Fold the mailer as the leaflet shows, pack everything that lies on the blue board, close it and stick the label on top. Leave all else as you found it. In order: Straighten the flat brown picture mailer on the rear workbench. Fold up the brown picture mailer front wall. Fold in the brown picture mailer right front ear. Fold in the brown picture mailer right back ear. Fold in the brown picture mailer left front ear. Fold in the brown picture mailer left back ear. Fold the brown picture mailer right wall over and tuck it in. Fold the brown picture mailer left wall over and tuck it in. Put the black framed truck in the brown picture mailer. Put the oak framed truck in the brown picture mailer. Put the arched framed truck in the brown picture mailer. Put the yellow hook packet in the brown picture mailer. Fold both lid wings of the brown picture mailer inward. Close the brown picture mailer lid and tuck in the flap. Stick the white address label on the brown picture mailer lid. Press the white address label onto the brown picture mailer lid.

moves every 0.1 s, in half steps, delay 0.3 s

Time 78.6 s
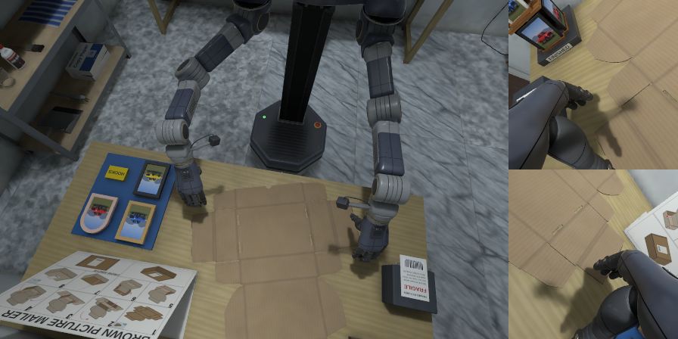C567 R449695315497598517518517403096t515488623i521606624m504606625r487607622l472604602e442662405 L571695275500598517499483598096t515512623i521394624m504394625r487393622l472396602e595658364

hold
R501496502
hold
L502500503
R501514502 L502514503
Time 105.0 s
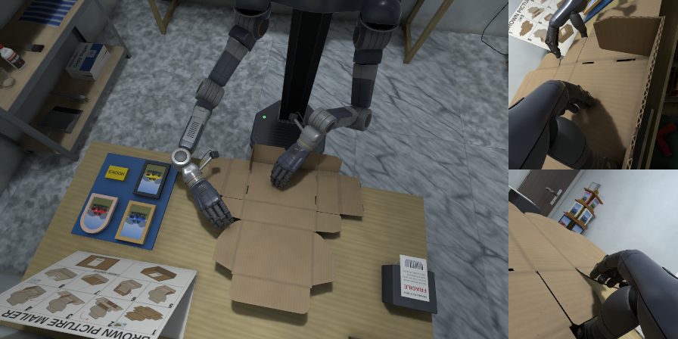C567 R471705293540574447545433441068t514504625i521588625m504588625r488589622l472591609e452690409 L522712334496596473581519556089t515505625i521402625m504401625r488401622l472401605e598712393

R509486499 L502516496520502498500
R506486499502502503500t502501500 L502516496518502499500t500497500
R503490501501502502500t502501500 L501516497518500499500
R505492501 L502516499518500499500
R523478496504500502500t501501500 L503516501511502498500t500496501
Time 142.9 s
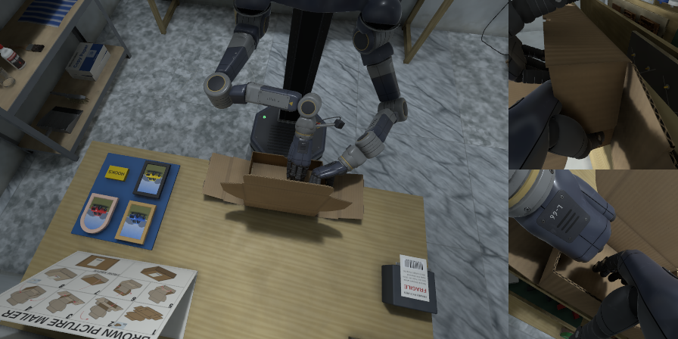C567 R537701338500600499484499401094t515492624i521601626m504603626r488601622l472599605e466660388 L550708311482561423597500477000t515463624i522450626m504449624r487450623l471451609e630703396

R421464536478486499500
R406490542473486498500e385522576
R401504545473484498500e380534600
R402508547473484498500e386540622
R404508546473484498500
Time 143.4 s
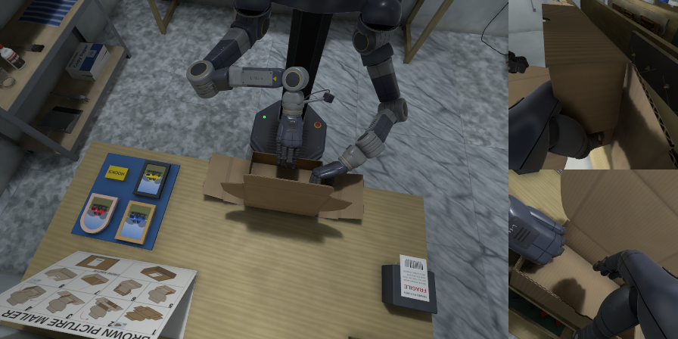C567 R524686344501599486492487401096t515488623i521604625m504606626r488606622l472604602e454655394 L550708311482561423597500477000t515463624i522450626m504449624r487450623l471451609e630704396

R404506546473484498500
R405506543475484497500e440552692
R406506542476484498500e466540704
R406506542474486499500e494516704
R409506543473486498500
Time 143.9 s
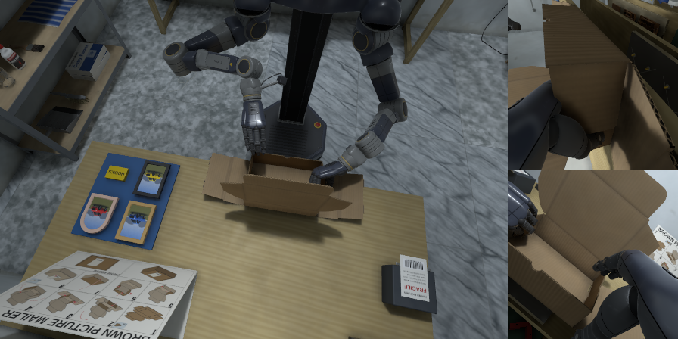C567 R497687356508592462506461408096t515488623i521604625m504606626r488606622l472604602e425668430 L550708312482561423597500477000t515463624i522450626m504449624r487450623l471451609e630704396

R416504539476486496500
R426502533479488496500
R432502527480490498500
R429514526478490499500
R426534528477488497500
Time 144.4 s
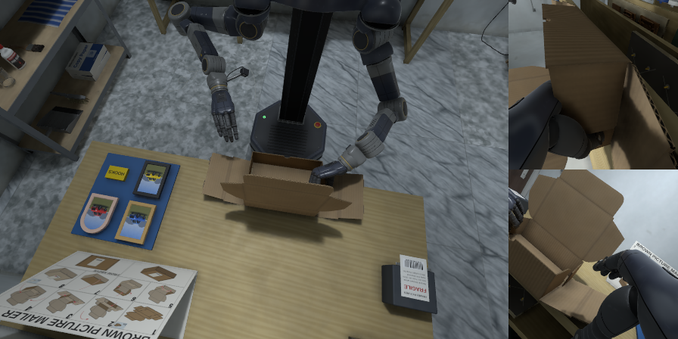C567 R473688366517580443517441421096t515488623i521604625m504606626r488606622l472604602e423666482 L550708312482561423597500477000t515463624i522450626m504449624r487450623l471451609e630703396

R442560521483490499500
R475586505492494498500
R496602493
R503604489
R500576477
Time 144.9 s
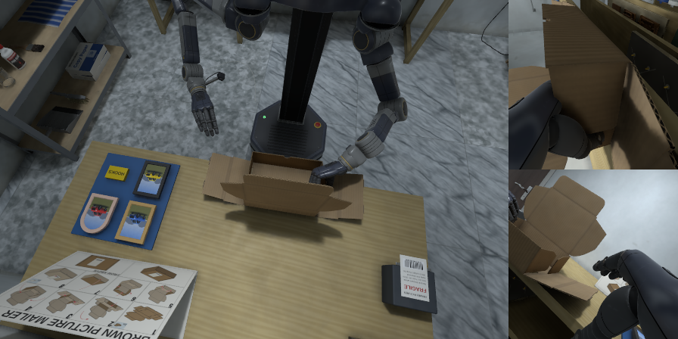C567 R456698373523569431523428435096t515488623i521604625m504606626r488606622l472604602e425641488 L550708312482561423597500477000t515463624i522450626m504449624r487450623l471451609e630703396

R496532458
R492504444
R493498441501500502500e486504445
R495498456e490502457
Rm501500499
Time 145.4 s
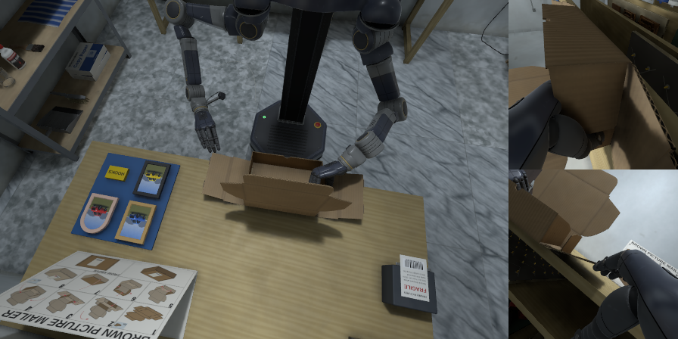C567 R455717366524568431522427435096t515488623i521604625m504606626r488606622l472604602e422660481 L550708312482561423597500477000t515463624i522450626m504449624r487450623l471451609e630703396

R501498497
hold
hold
R500496484500494500500
R493490462500486500500i500501500m500499500l500499500
R499474452500478500500t500501500m499499500r500499500
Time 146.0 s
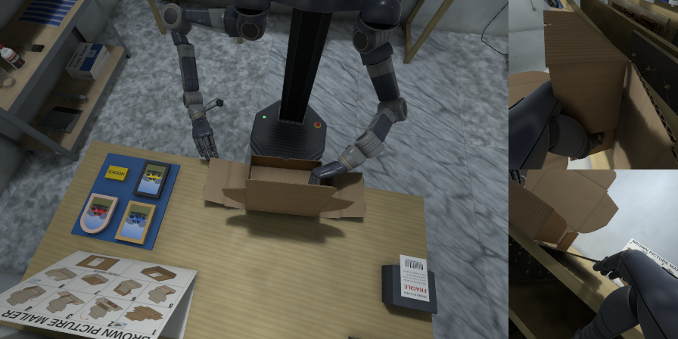C567 R453717358524569432523427435096t515488623i521604625m504606625r488606622l472604602e420660473 L550708311482561423598500478000t515462624i522449626m504449624r487451623l472451609e630703396

R510454459499474498500t500501500i500499500m499498500r500500499l500499501
R520446463497470499500t500504502i500497501r500498500
R522446459497468499500t500502501i500498501m500498501r500497500l499501500
R526452454497466499500
R528458450496464500500t500501500m500499500r499500500l499500500
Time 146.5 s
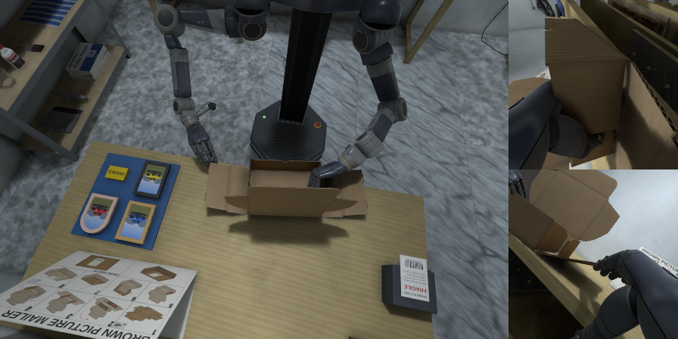C567 R454711350535568436532427440096t515489623i521604625m504603625r488605622l473601604e418651458 L550708311483561423598500479000t515463624i522449626m504449624r487453622l472451609e630703396

R532464448492464502500t500503501i500501500r500498500l500499500
R535470446492466502500t500510503i500498501m499499500r500496500l500499501
R540474446492468502500t500515503i500494501m499497500
R544478445489470502500t500519502i500491502m499496500r500497500l500499500
R548482448489472502500t500510501i499496501m500498500r500497500
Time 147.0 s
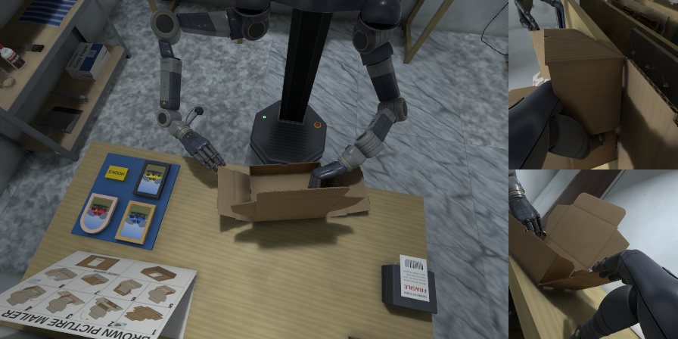C567 R461698338554565447550424457093t515492624i521601626m505600625r487603622l472600605e421643437 L550708311484561423598500480000t515464624i522448626m504450624r488455621l472451609e630703396

R549486450491474501500t500510500i498497500m500498500r500496500l500498501
R554492454491478501500t500502499i498501499
R558500461492482502500t500505499i498499499m500498500r500497500l500498501
R559508467492486510500t500501499m500498500r500497500l500497501
R558516472493490520500t500506499i498498499m500496500r500496500l500496502
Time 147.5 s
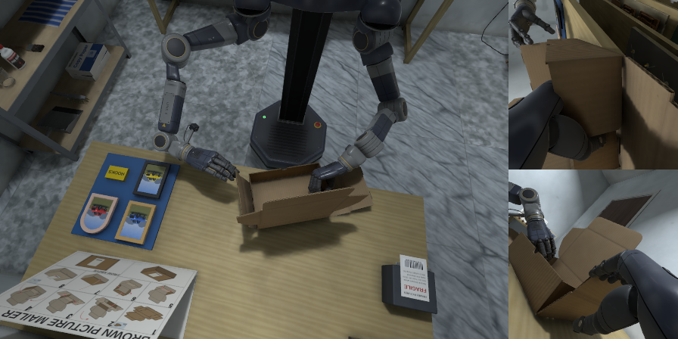C567 R473692325567562459560422481066t515512627i522590628m504595626r488597622l472597606e431649415 L551708311485561423598500481003t516467625i522447626m504450624r488455621l472451609e630703396

R551520476492494530500t500502499m500496500
R540522481492498537500t500506498i498496499m501494500r500495500l500496502e510474494
R528526485493502539500t500488499i498501499m501496500e503470498
R520526486495506538500t499490499i497499498m501494500r500495500l500497501e505456501
R513524490496508535500i497500498m501493500l500497501
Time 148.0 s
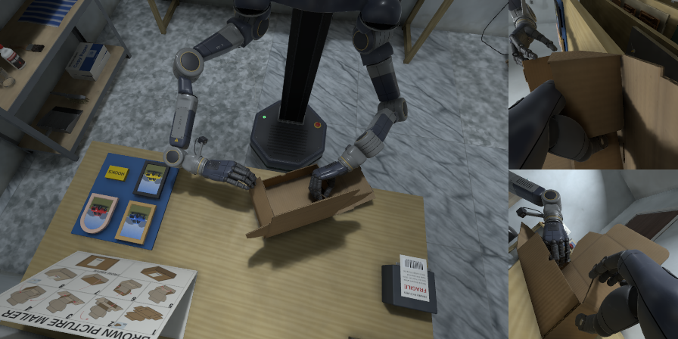C567 R488694317562569464574432497055t516518626i523587627m503591625r488591622l472593608e442648403 L551708311485562423598500481008t516471626i523447627m504450624r488455621l472451609e630703396

R507520491495508531500t500499500m501496501r500499500l500499500
R503518493496508528500t500502500i497500500m501494501r500496500l500496500
R503516493496508528500t500503500i498500501m501495501
R503522493498508527500t500504500i498498501r500495500l500496500e504478502
R503528493500508528500i498497501m501494501r500496500l500496500e503488501
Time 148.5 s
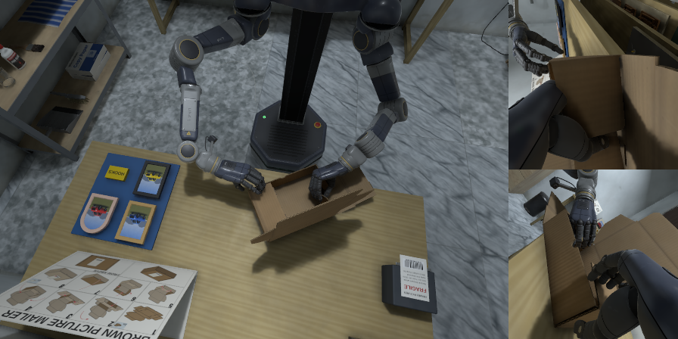C567 R492698316538582458590457499060t515510624i523582625m503588624r488586622l472588609e442637404 L551708311485562423598500482008t518471626i523447627m504450624r488455621l472451609e630703395

R499534498504506526500t500504500i499495500m502488500r500495500l500495500
R499540498503506524500t500502500i499498500m502499500r500498500l500498500
R498546497504506526500t500507499i500495500m502498499l500499500
R495550496505506525500t501514498i501491501m502497500r500499500l500499500
R495554496507506526500t501514498i501490501e516494488
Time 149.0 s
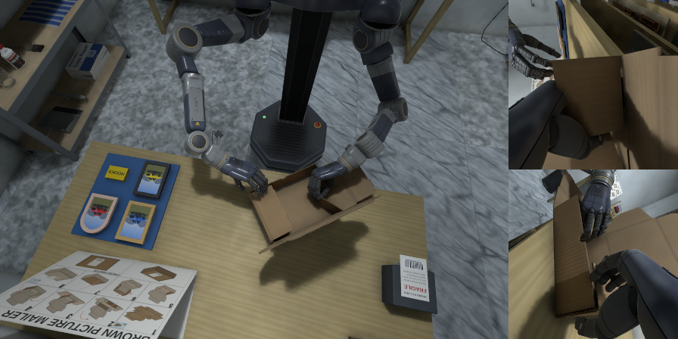C567 R492697315522586455596473496055t515514625i521582625m502587625r488580622l472581609e443632405 L550708311484563424598501480000t516463624i522453624m504448624r488454622l472451609e630703395

R493560497508506528500t501515497i501487501m501493500r500497500l500498500e515498486
R491564496505504525500t501512497i502486500m501493499r500496500l500496500
Ri502486501m501493500r500496500l500496500
Rt500506499i503487501m501494500r500496500l500496500
Ri503488501m501494500
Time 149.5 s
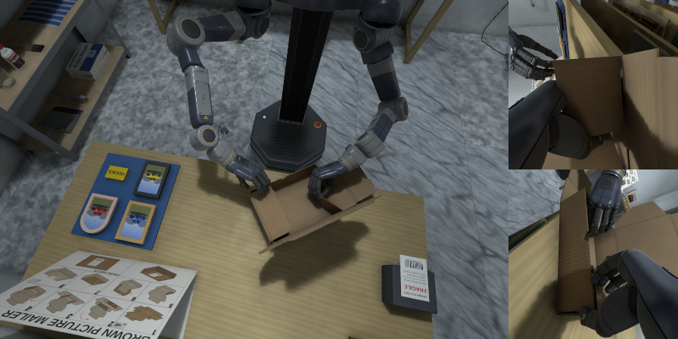C567 R493696316509589456599486492032t516532622i518578623m503582625r488577622l472579609e446626405 L550708311484563424598501480000t516462624i522453624m504448624r488454622l472451609e630702395

Rt500503500i502488501m501494500
R483554494505502513500t500499500i502489501
R487534494506502510500t499490502i502494502m501496500r500501500l500501500e501512495
R491516493504500507500t499482504i502499502r500502500l500502500e497510499
R496496493501500502500t499483504i502501502m500498501l500501500
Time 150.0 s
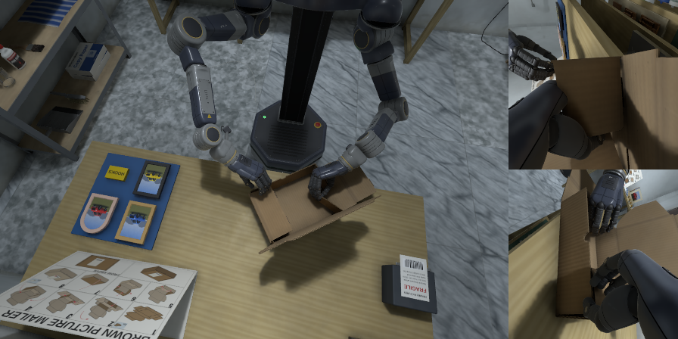C567 R494696316508589455599487492021t517540620i518574622m503578625r488572622l472575609e446626405 L550708311484563424598501480000t516462624i522453624m504448624r488454622l472451609e630702395

R499490491501500502500t499485502i502505501m500502500r500504500l500504500
R501492490501500502500t500495500i502502501m500499500r499500500l501500500
R501498490502498499500t500493500i502508501m500505500r500505500l500506500
R500502488503498498500t500499500i501504501m500501500r500501500l500501500
R498504489503498498500t500493500i500511500m500507500r500507500l500506500
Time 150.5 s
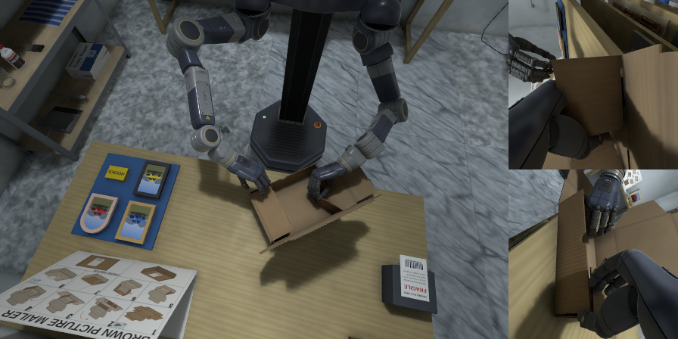C567 R494695315510590458599486493037t515521624i520574625m504574625r488575622l472576609e446627405 L550708311484564425598501479000t516462624i522453624m504449624r487453622l472451609e630703395

R499506491503498498500t500499500i500507500m500502500r500501500l500502500
R499506491503498498500t500493500i500513499m500508500r500507500l501505500
R499510494505498497500t500499500i500507499m500503500r500501500l500502500
R497514495505498497500t500492500i500514499m500509500r500507500l500506500 Lt501488496i499505498m500499500r500498500l500499500
R495520496505498497500i499511499 Lt501496499i499497500m500495501r500492500l500495500
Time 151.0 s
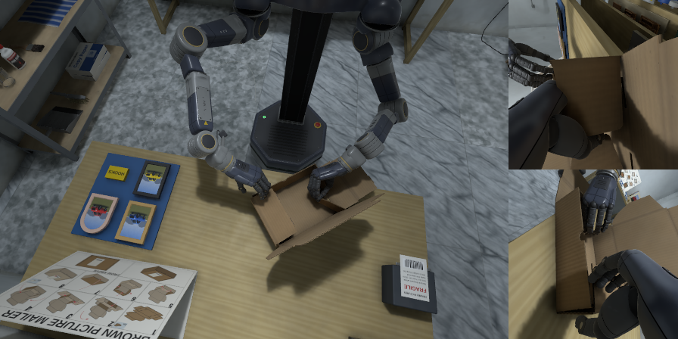C567 R494694312512591460599484495051t515514624i522580626m504581625r488580622l472582610e448630402 L550708311483563425598501479000t515461623i522453625m504450624r488455621l472451609e630703395

R495520496t500495500i499510499m501506501l500504499 Lt500504501i500488502m500490502r500490500l500491500
Rm501502501e495528496 Lt500507501i500488501m500491501r500487501l500490500
Ri499505500m501500502e488534500 Lt500507501i500491500m500494501
Ri500503500m501498501e489530502 Lt500507501r500494501l500494500
R502512499t500497500i500504500m501500501r500503500l499505498e493530500 Lt500506501
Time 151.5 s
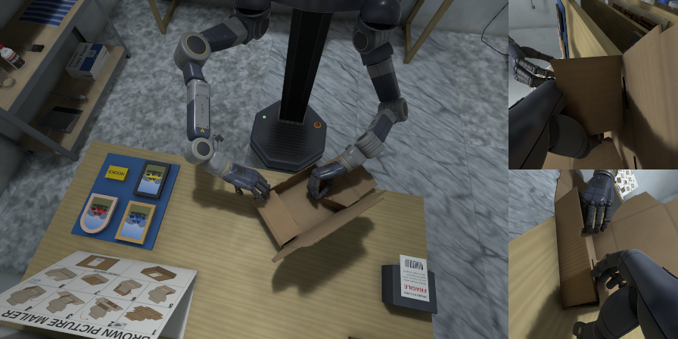C567 R492696311517592464598481496069t515507624i521591625m503591624r488587622l472589609e449635400 L550708311483563424598501479000t515461623i521448625m504445624r488448621l472447609e630703395

R499520498504498502500m502499501e501532495 Lt500506501r500499500
R497526502504498500500i500503500m502498501
R492524519i500501501
R488522535i501499501m501495501 Lt500500501
R489518548501500506500i502495501 Lt500499500
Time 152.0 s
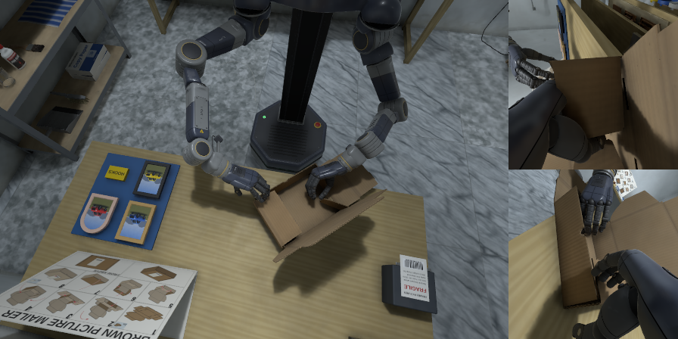C567 R492697310518592464598480496074t515505624i521594625m503593625r488589622l473588610e446642400 L550708312482563424598501478015t515469624i521439625m504439625r488439622l472437609e630703395

R491518552500500504500i505493501m501493500 Lt500498500
R493518551i506493502m502492500 Lt500497500
R495518550i506492502 Lt500497500
R499518552501500506500i506492502m502493500 Lt500497500
R501520553t500502500i505493501m501495500r500498500l500502499 Lt500497499
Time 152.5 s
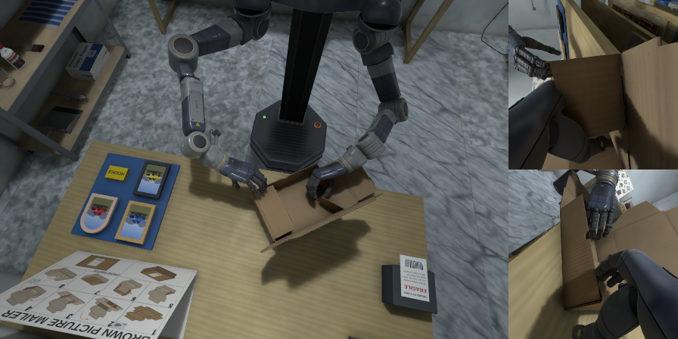C567 R490698319520591463597477495075t515504624i517596624m504593626r488590622l473588609e436641410 L550709311482563424597501478016t515470625i521439625m504439625r488439622l472437609e630703396

R505520548501498506500i504495500m500498499 Lt500496499
R509520542t500505500m500497500r500496500l499500500
R512520535i504495500
R514518531503496505500t500504500i504497501r500495500l499499499 Lt502497500
R516518535503498505500t500510500i504494501m500497500l500500499 Lt503497500
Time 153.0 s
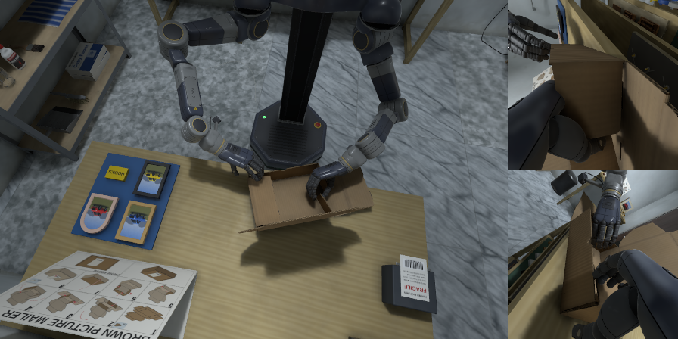C567 R489697330520590462597476493069t515505624i517591625m504587625r488589622l473587610e431639418 L550708311482563424598501478014t514468625i521439625m504439625r488439622l472437609e630703395

R516518539501498506500t501518499i504490501m500494500l500501499
R515518545501498506500t501521497i504489500m500493499l499502498 Lt504496499
R514518543500498504500t500494500i503499501m500501501e488500523
R508518525i504502501m500504501e492504514
Rt498484501m500505501e500502500
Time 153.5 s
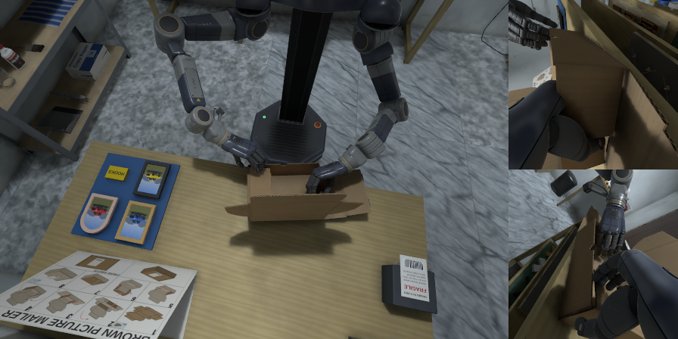C567 R491698338520590461597475492051t515517624i517584625m504582625r488583622l474582611e428637424 L550708311482563424597501478014t513468625i521439625m504439625r488439622l472437609e630702395

Rt499494500i505500500m500503501l500501500
R502508503t500499500i504499500 Lt503497500
hold
Lt503498500
Rm500499500
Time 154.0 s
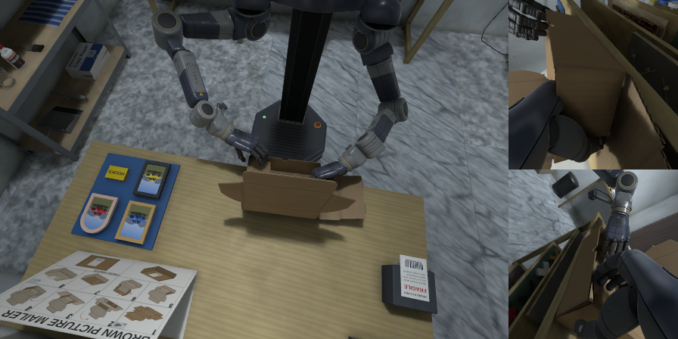C567 R493699343520590461597476493059t515510624i520584625m504584625r488583622l472585609e426637428 L550708311482563424598501478013t515467624i521439625m504439625r488439622l472437609e630703395

R500508500t500501500i501498500m500497500r500499500l500499500
R497506488t500505500i500497500m500499500 L501516497
R494506471t500510499i499494500m500497499r500498500l500498500 L500512496
R491504458t501516498i499491500m500496499 L495510487494500501500t502498499
R490504457t501508499i499493500m500497499r500496500l500496500 L492510479492498502500
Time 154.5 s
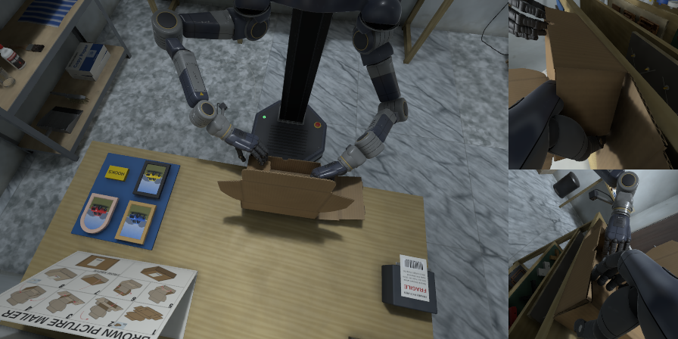C567 R493699343520590462597476493058t515511624i522584625m504585626r488583622l472585609e426637427 L550708311483563424598500478013t515467624i521439625m504439625r488439622l472437609e630703395

R492506456t500493501i500497500m500498500r500499500l500499500 L494512483492498502500t499499499
R493506450496502500500t499489501i500498500 L498514489t498498500i500503500m500504500r500504500l501504500
R493506446493504500500 Li500505500m500505500r500506500l501505500
R493508446493504500500t500498500i500497500 Lt498498501i500505500m500505500l500505500
R493508446494504501500i500496500m500499500 Lt499497501i500505500m500506500r500506500l500505500
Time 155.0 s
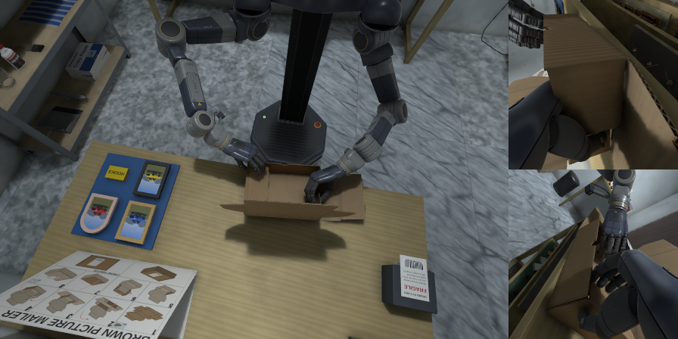C567 R492699333519591462597476493044t516521623i521581625m504581625r488580622l472581609e429639420 L548709308484562423598501479011t518465624i521439625m504439625r488439622l472437609e629702393

R495508445492504502500t500503500i500499500m500497500r500497500l500498500 Lt499496500i500505500m500505500r500505500l500505500
R496510454495504508500t500505500i500497500m500499500r500495500l500496500 Lt500499500m500502500r500505500l500505500
R496514465498504513500t500507500i500496500l500496500 Lt500495498i499502499m500500499r500504499l500504500
R497514479500504516500 Lt501488495i499504497m500501498
R497512490501506518500t500505499i500494500m500498500r500498500l500497500 Lt502483494i499506497m501503498
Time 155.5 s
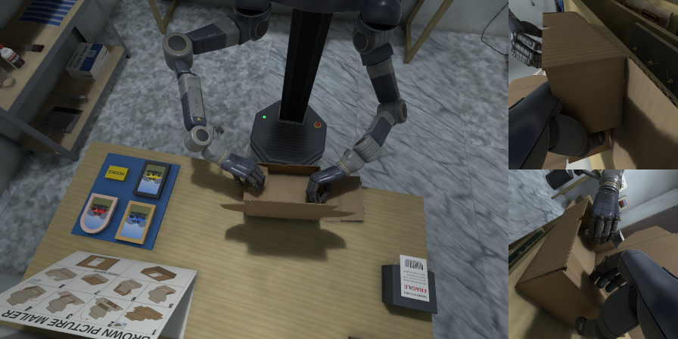C567 R491700319519588457596475492051t515514624i521582625m504579625r488580622l472582609e434645411 L549709307484562423598501480002t515463625i521446626m504447626r488447622l472445609e629702393

R496512498502506520500t500504499i500494500 Lr500502499
R497512499501506518500i500493500m500497500r500497500l500497500 Lt501486495i500507497
R499508498500504512500t500503500m500497500l500497500 Lr501503499
Ri499495500r500497500
Rt500503500i499495500m500498500l500498500
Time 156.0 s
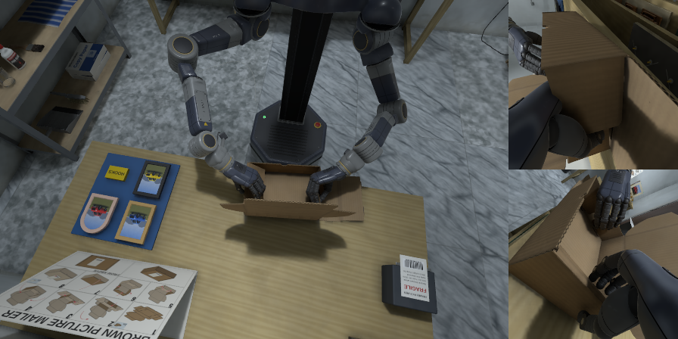C567 R490703314506590457599488489041t515522624i521580625m504577625r488575622l472576609e439641407 L549709307484562423598501480000t516461624i521447625m504448625r487450622l472449609e629702393

Rt500503500i500495500m500498500r500497500l500498500
R497502499i500494499m500498500l500498500
Rt500502500m500497500r500498500l500497500
Rt500502500i500494499r500498500
hold
